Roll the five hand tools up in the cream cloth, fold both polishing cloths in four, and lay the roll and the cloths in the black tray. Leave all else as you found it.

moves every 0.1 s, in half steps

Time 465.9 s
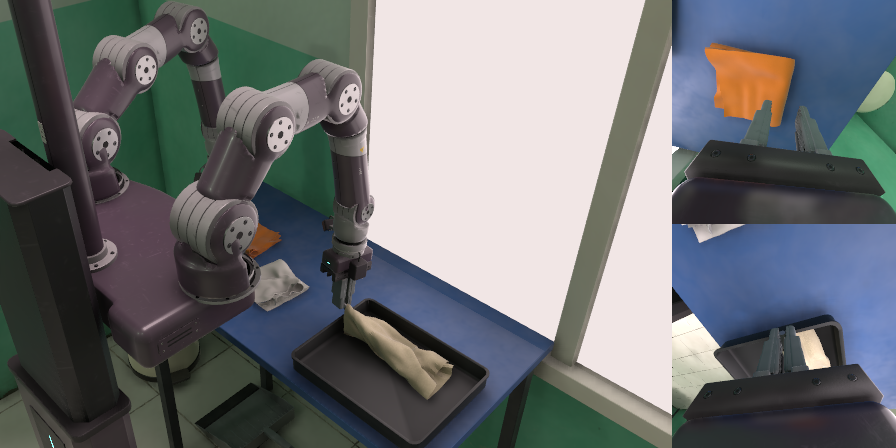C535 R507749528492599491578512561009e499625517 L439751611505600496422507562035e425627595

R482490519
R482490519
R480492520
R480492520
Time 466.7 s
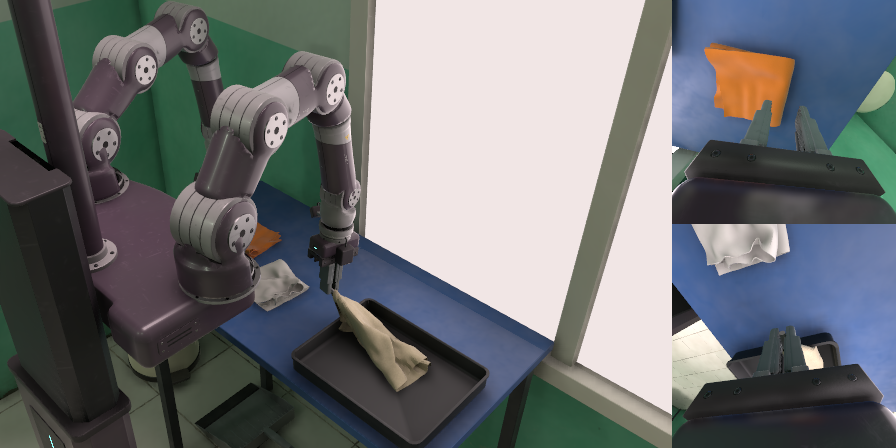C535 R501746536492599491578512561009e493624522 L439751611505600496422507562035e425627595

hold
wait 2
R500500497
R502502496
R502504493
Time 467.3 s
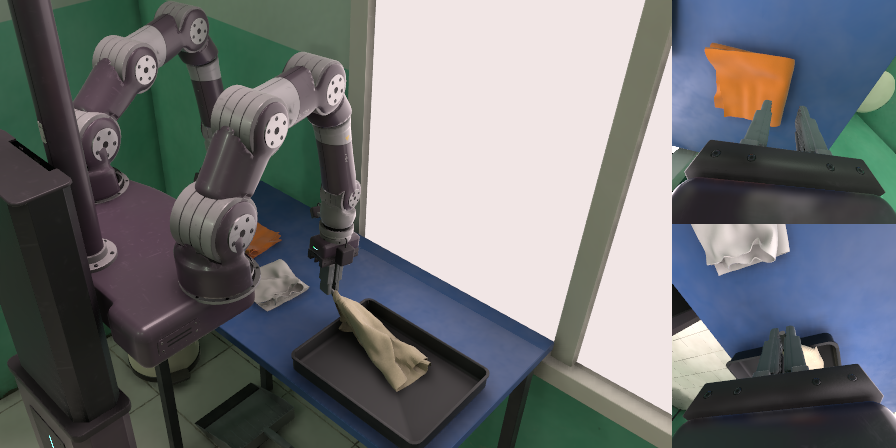C535 R501746536491599491578512561009e493624522 L439751611505600496422507562035e425627595

R502504493502500499500
R504506492
R504506492
R504506492
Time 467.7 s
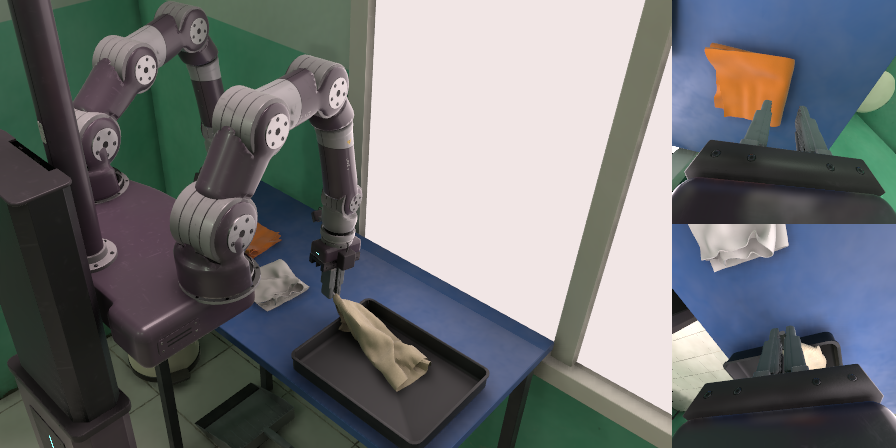C535 R502748534492599492578512561009e494625521 L439751611505600496422507562035e425627595

R504506492
R504508492500500497500
R504508492
R504506492
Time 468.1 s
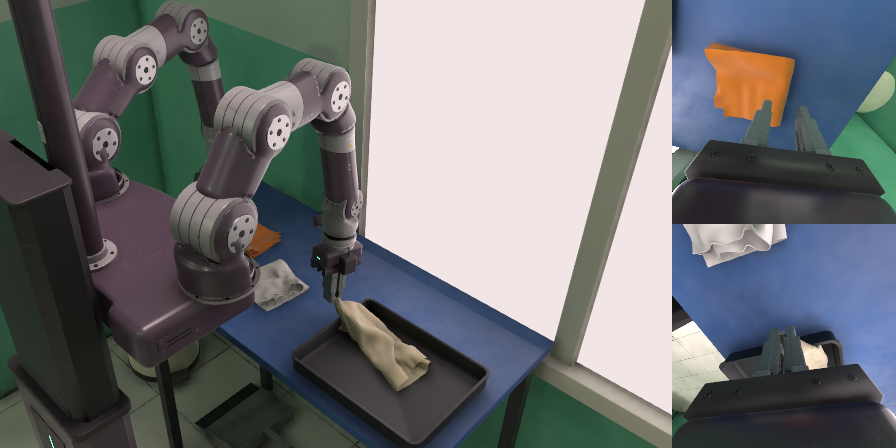C535 R503750533493599492579511561009e495627521 L439751611505600496422507562035e425627595

R504506492
R504508492
R505506493
R505504493502500499500
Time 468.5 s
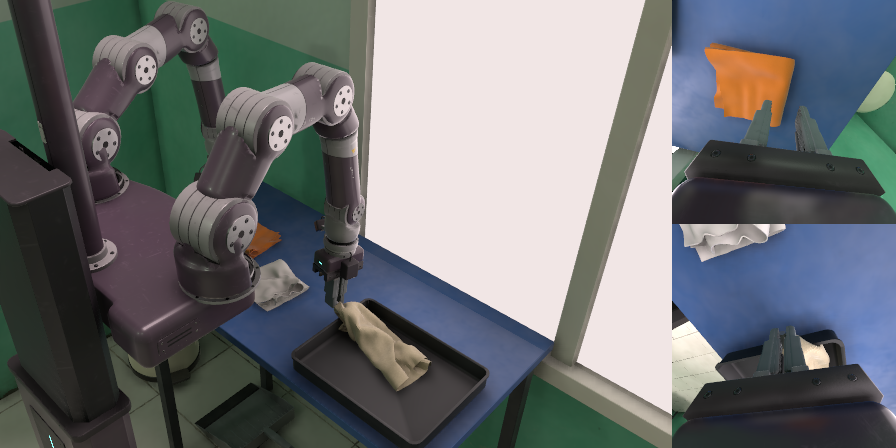C535 R504752532493599492579511561009e497628521 L439751611505600496422507562035e425627595

R502504493
R499498498
hold
hold
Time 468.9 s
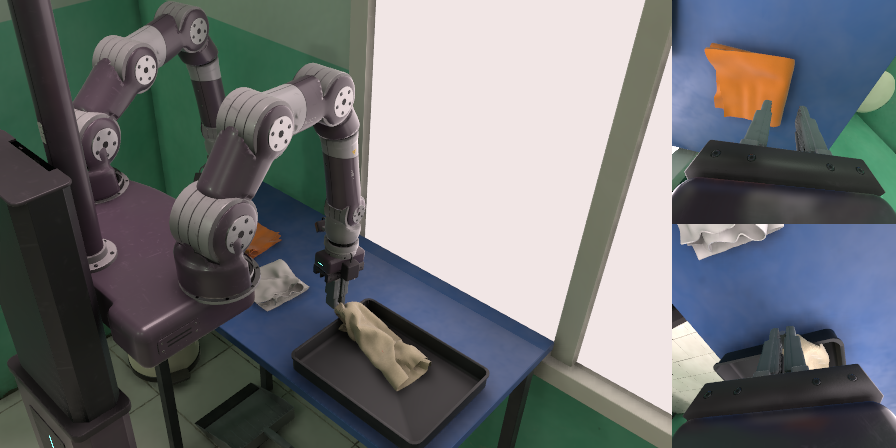C535 R504752532493599492579510561009e497628521 L439751611505600496422507562035e425627595

hold
hold
hold
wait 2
R498498497500500500513
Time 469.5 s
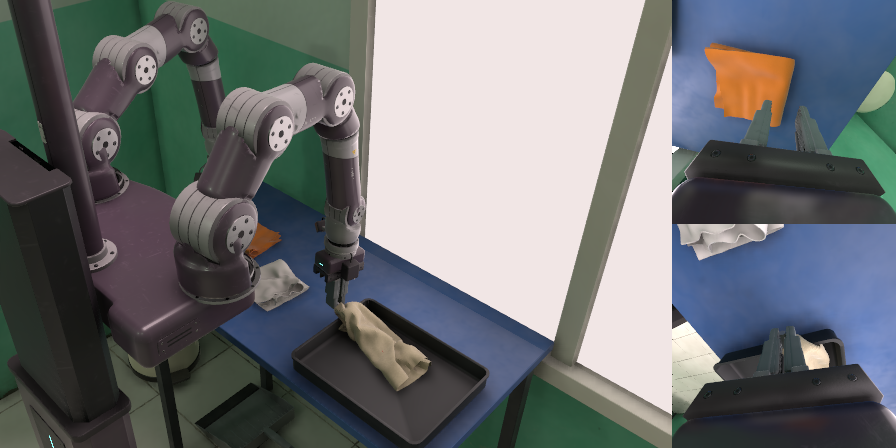C535 R504752532493599493579510561009e497628521 L439751611505600496422507562035e425627595

hold
hold
hold
hold
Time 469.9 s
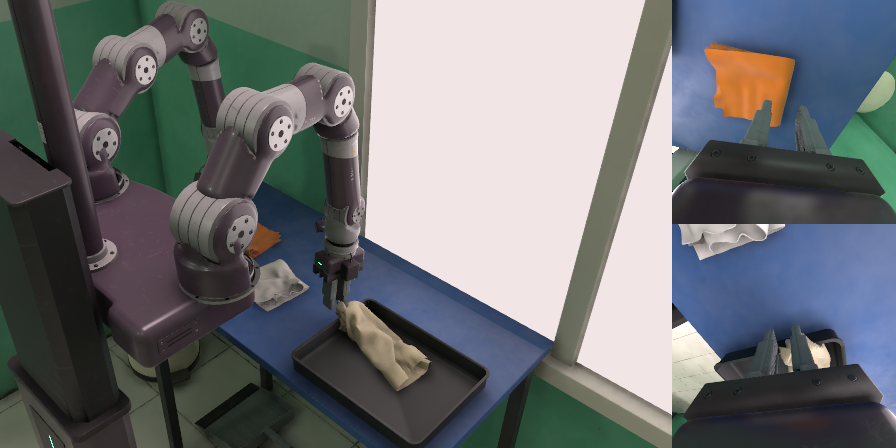C535 R504752531493599492579510561022e497628521 L439751611505600496422507562035e425627595

hold
hold
R500490500500500500503
R500480500500500500511
R504466499
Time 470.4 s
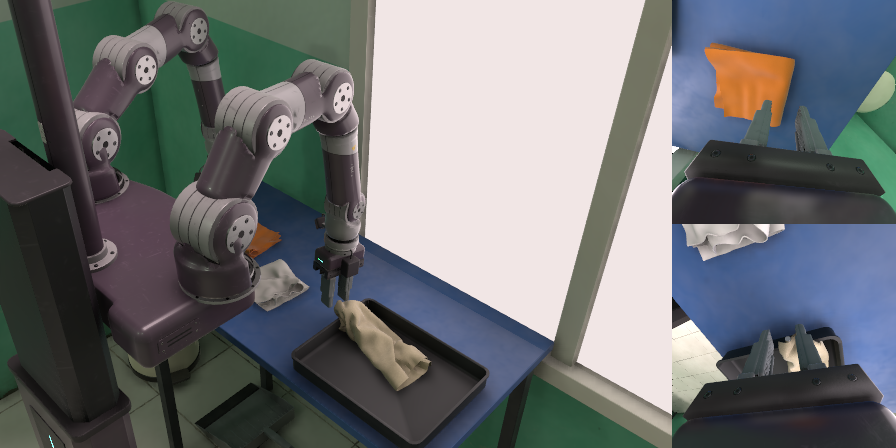C535 R504749532493599492579510561033e496626520 L439751611505600496422507562035e425627595

R509456493500500500509
R520458480
R530466467498500501514
R538482460
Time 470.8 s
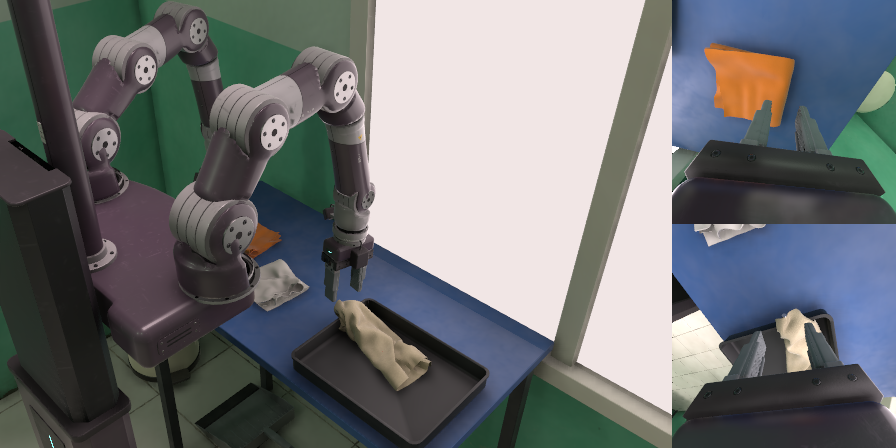C535 R509741527493599492579510561056e498619515 L439751611505600496422507562035e425627595

R540498456500498500513
R540506456
R538508455500500500512
R537510456
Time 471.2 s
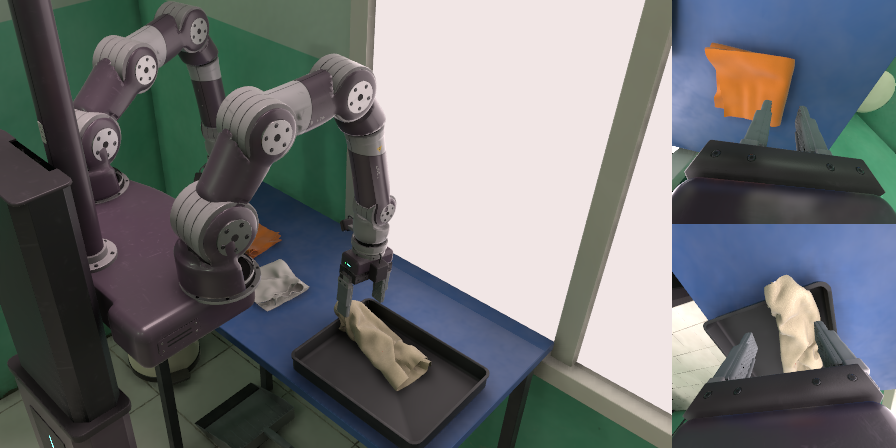C535 R518743518492599493578510561081e505620508 L439751611505600496422507562035e425627595

R534510459499500498504
R525506470
R515504480
R507502489
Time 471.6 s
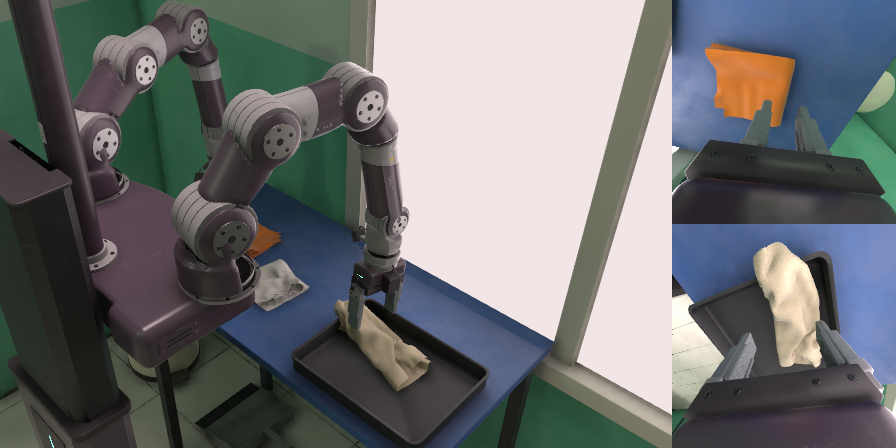C535 R523744512493599493578510561085e509621504 L439751611505600496422507562035e425627595

R502500496500500500500
hold
hold
R500500500500500500496 L504496489498500501503
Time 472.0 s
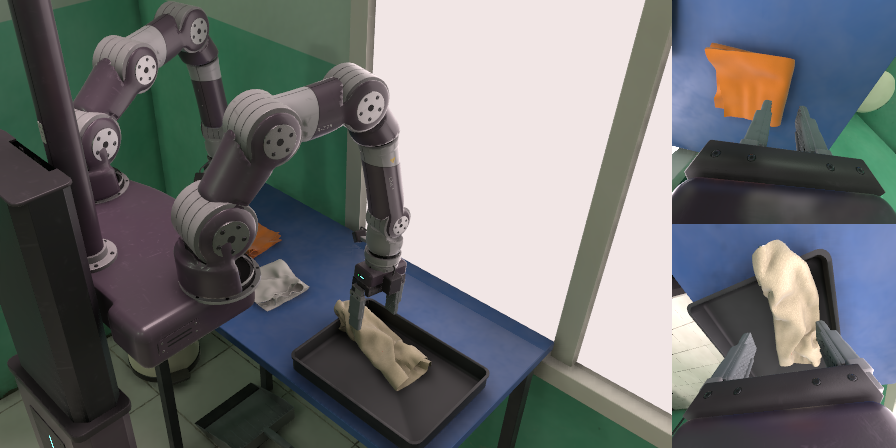C535 R523744512493599493578510561085e509621504 L439751611505600496422507562035e425627595

R502500503502500499485 L508496478498502504508
R506504508503500495500 L518494461496504508500
R509506508505502493488 L525490445495506509506
R510508510508502494500 L529488437493506511500
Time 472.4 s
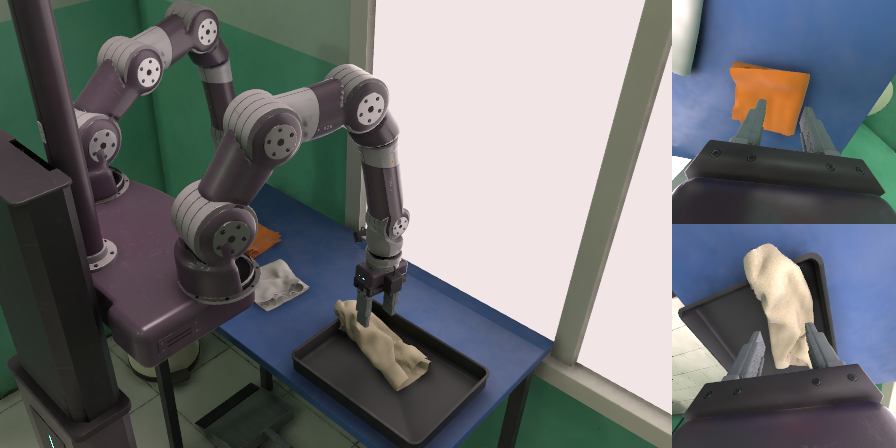C535 R525745514495600495579507561058e509622504 L443750604500600493423504564049e431626591

R511508511508500494489 L528488432493506513505
R510508510507500492500 L528490432493508513500
R510506513507502492488 L529492434491508512504
R510506513508502494500 L529498434492504509500
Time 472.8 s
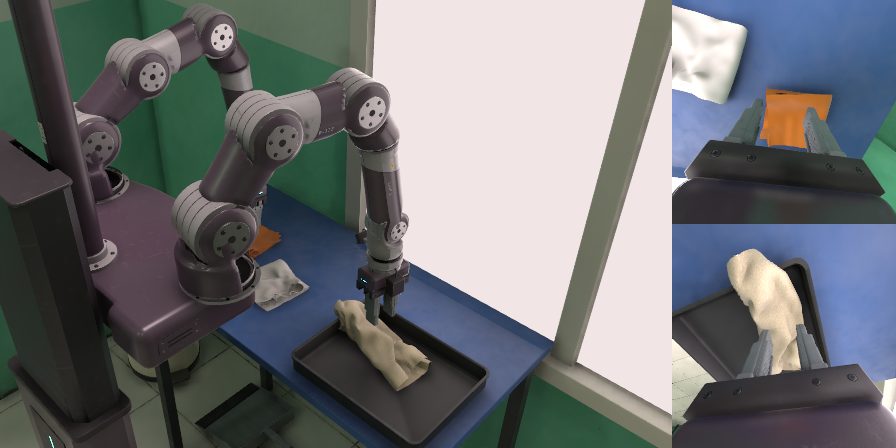C535 R528748517501600501580499561035e510624504 L450748587488599488427500568058e440624582

R509508511508500494488 L528506432491502507504
R507508509507500492500 L528512432491500507500
R506508508507502492500 L529514434491500507503
R506512508 L529514434489500506500
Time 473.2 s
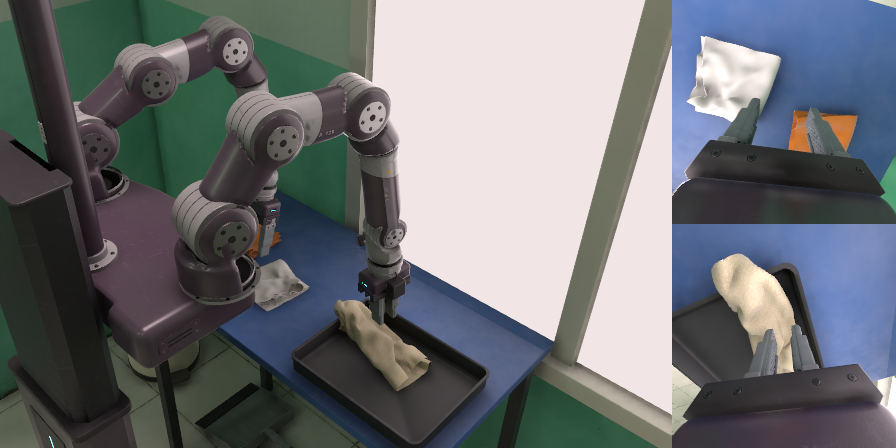C535 R530750519506600505580492560023e510626505 L456751573482597482427499569065e449627574

R506518508 L529514434489500506504
R504522505 L528514435489500506500
R501520502502500499497 L526512442491498505500
R498514501 L518510455492498503500
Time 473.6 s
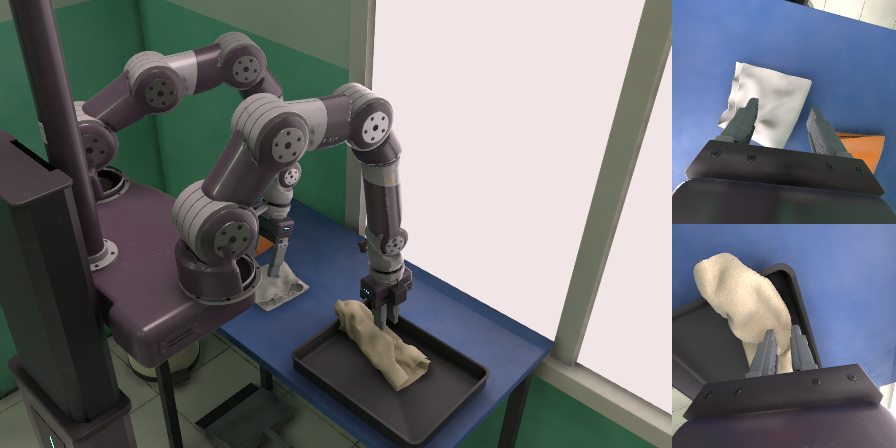C535 R531755520506600506580492560020e511630505 L462753560477594477427499568069e456632566

R498506501 L511506471
R497502500 L505502486497500500500
hold
hold
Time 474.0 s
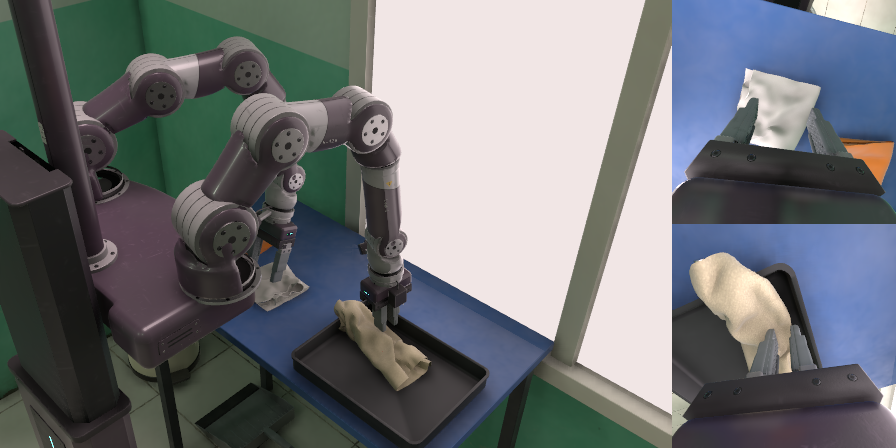C535 R531756520506600506580492560020e511632505 L464754557477594475427500568069e457634564

hold
hold
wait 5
R497500500
hold
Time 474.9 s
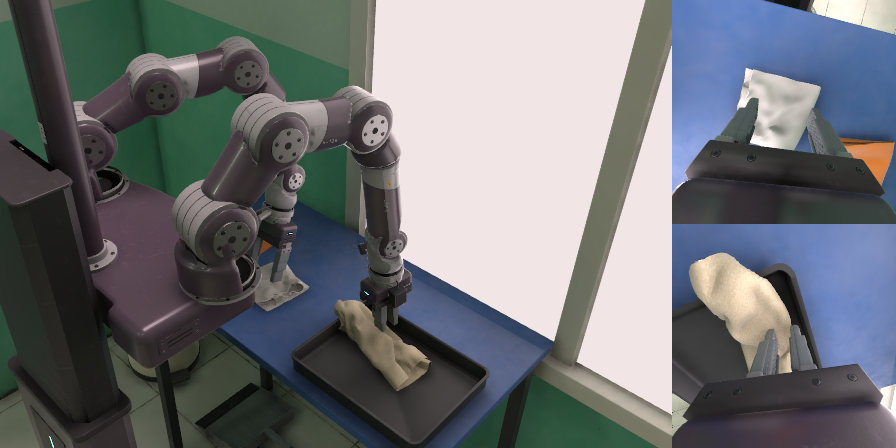C535 R531756520506600506580492560020e511632505 L464754557477594475427500568069e457634564

R497502500
R498506501
R497510500
R497510500
